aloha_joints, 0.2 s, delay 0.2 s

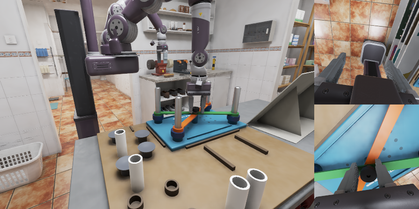R joints 41 49 12 115 2 3 -104, 309 -402 952, 0 0 -100, -88 48 0, 40. L joints -1 21 15 105 0 38 1, 438 179 1137, 0 0 -100, 0 -100 0, 94. Torso joints 874. Base. Camera -109 -884 1192, 40 86 -32, 90 -43 -2
[-0.021, 0.374, 0.267, 1.828, 0.001, 0.672, 0.021, 1.00, 0.710, 0.862, 0.214, 2.010, 0.029, 0.056, -1.809, 0.42, 0.874, 0.000, 0.000, 0.000]

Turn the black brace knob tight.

[-0.022, 0.381, 0.266, 1.821, 0.000, 0.676, 0.022, 1.00, 0.621, 0.866, 0.214, 2.002, -0.001, 0.063, -1.691, 0.42, 0.874, 0.000, 0.000, -0.001]
